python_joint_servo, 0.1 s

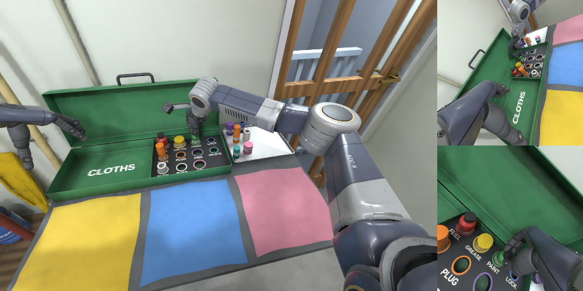R joints 15 93 -88 61 68 -64 42, 669 -40 74, 0 0 -100, 99 17 0, 11, tips 14 34 125, 24 61 125, 6 60 125, -10 43 56, -22 41 51. L joints 55 81 -42 83 88 -102 -21, 502 297 202, -1 0 -100, -71 71 0, 96, tips 15 12 123, 21 -106 124, 4 -106 125, -13 -107 122, -28 -104 102. Torso joints 512. Base. Head -12 42. Camera 116 -16 500, 72 -15 -67, -21 -98 0
right.servo_j([0.258, 1.626, -1.541, 1.069, 1.190, -1.119, 0.730])
right.gripper.move(0.011)
right.move_thumb(0.014, 0.034, 0.125)
right.move_index(0.024, 0.061, 0.125)
right.move_middle(0.006, 0.060, 0.125)
right.move_ring(-0.010, 0.043, 0.056)
right.move_little(-0.022, 0.041, 0.051)
left.servo_j([0.966, 1.420, -0.731, 1.448, 1.536, -1.775, -0.361])
left.gripper.move(0.096)
left.move_thumb(0.015, 0.012, 0.123)
left.move_index(0.021, -0.106, 0.124)
left.move_middle(0.004, -0.106, 0.125)
left.move_ring(-0.013, -0.107, 0.122)
left.move_little(-0.028, -0.104, 0.102)
torso.move(0.512)
base.move(0.000, 0.000, 0.000)
head.move(-0.208, 0.735)

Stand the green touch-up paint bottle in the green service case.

right.servo_j([0.260, 1.622, -1.542, 1.071, 1.186, -1.116, 0.731])
right.gripper.move(0.000)
right.move_thumb(0.015, 0.051, 0.119)
right.move_index(0.022, 0.053, 0.122)
right.move_middle(0.006, 0.052, 0.122)
right.move_ring(-0.010, 0.042, 0.056)
right.move_little(-0.021, 0.041, 0.052)
head.move(-0.209, 0.737)
